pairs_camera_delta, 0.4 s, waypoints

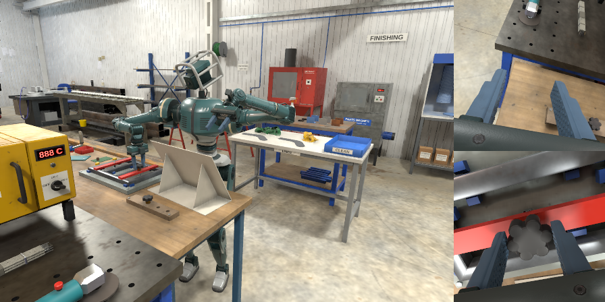R -499 83 1566, -1 96 28, 59 -22 78, 46. L -49 -91 1104, -45 71 -55, -86 -17 48, 49. Base. Camera 619, 2 -96 -28

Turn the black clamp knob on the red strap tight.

R: position x=+0 y=+0 z=+0 rotation rx=+0.0 ry=-0.2 rz=-0.1 grip=+12 | L: position x=+0 y=+0 z=+0 | base forward=+0 left=+0 turn_left=+0.0
